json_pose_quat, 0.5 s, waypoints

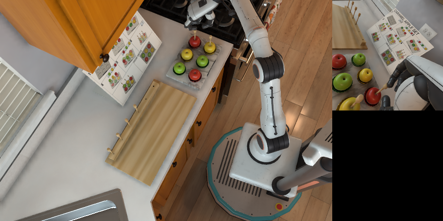R 543 -413 145, 1 1 -100, 87 49 2, 11, tips 24 43 155, 25 88 154, 9 62 105, -14 57 93, -31 56 84. Base. Camera 274 475 1460, 19 -30 -93, -93 -35 -8
{"arm": {"position": [0.543, -0.413, 0.145], "rotation": [0.002, 0.505, 0.863, 0.009], "gripper": 0.011, "thumb": [0.024, 0.043, 0.155], "index": [0.025, 0.088, 0.154], "middle": [0.009, 0.062, 0.105], "ring": [-0.014, 0.057, 0.093], "little": [-0.031, 0.056, 0.084]}, "base": [0.000, 0.000, 0.000]}

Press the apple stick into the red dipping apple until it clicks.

{"arm": {"position": [0.543, -0.413, 0.146], "rotation": [0.000, 0.505, 0.863, 0.004], "gripper": 0.015, "index": [0.023, 0.096, 0.160], "ring": [-0.014, 0.057, 0.094], "little": [-0.030, 0.056, 0.084]}}
